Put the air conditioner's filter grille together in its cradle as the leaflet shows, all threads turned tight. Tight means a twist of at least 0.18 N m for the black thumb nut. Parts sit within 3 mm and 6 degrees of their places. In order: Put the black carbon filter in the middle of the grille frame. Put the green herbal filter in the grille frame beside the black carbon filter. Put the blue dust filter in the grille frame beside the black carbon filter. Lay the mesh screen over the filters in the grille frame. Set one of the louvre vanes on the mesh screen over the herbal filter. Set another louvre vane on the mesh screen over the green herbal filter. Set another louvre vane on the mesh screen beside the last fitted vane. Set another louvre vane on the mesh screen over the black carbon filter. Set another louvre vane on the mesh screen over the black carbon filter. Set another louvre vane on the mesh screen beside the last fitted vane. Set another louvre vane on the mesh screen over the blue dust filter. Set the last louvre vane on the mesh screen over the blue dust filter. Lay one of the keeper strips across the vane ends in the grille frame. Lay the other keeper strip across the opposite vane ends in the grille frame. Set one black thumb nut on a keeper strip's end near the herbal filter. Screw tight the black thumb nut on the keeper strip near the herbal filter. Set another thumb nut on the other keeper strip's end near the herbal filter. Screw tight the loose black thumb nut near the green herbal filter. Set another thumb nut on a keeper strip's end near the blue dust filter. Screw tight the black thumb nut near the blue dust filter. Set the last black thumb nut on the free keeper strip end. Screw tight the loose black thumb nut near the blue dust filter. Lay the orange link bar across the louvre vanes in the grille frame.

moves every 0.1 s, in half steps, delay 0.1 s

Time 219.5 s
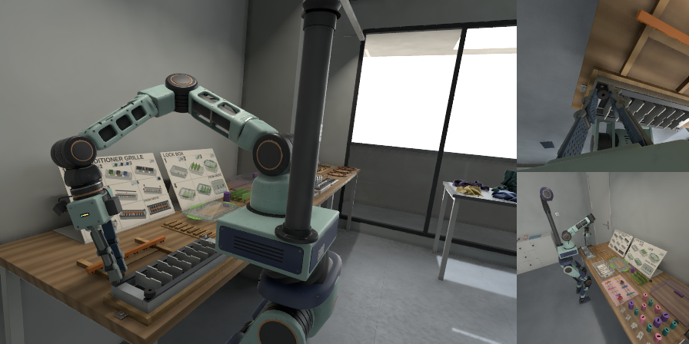C510 R425589404530595505486499599024e442482469

hold
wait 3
R500500500501500497500
hold
R497504499
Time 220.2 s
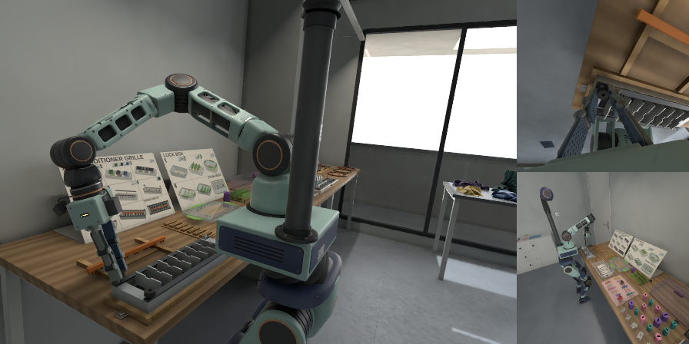C510 R425589404531595505486499599024e441482469

R498508501
R498512501
R500500500500500500500
hold
hold
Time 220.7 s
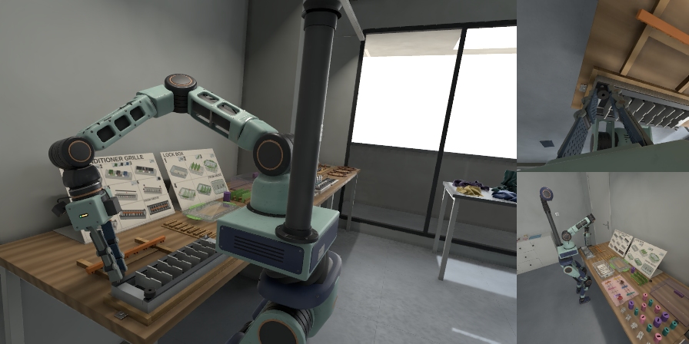C510 R425589404531595505485499599024e441482468

hold
R498500501
hold
hold
R500496500
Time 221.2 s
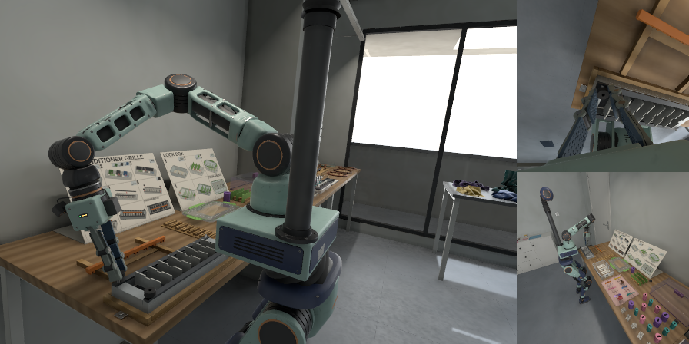C510 R425589404531595505485499599024e441482468

R500494500
R500494500
hold
hold
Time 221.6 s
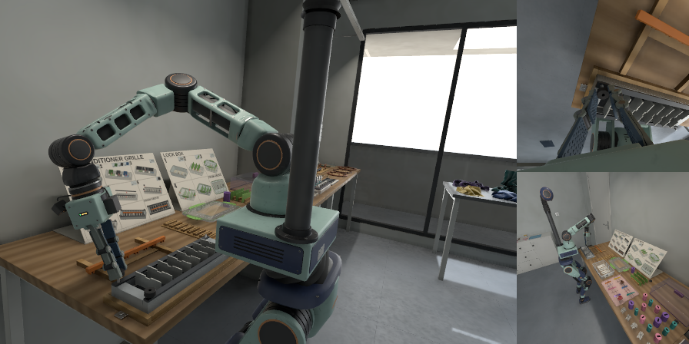C510 R425588404531595505485499599024e441482468

hold
R500502500
R500506500
R498508501
R498508501
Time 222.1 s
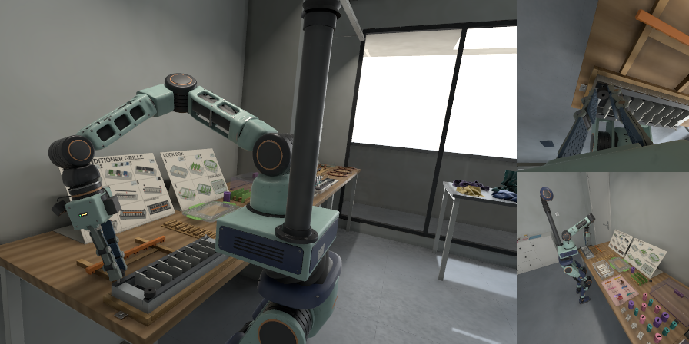C510 R425589404531595505485499599024e441482468

R500510500
R502510499
R500506500
R500504500
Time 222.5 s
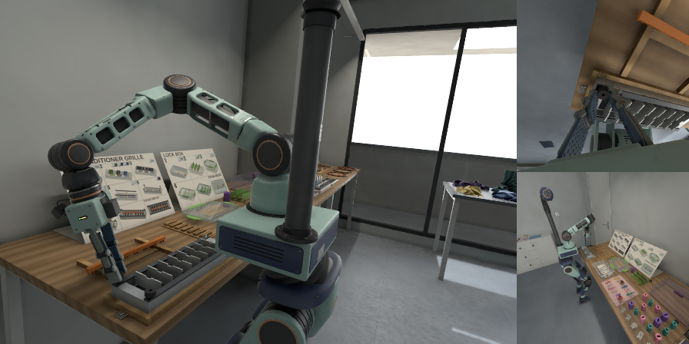C510 R425591404531595506485499599024e441483468

hold
hold
R500500500
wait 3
R500500500500500500512
hold
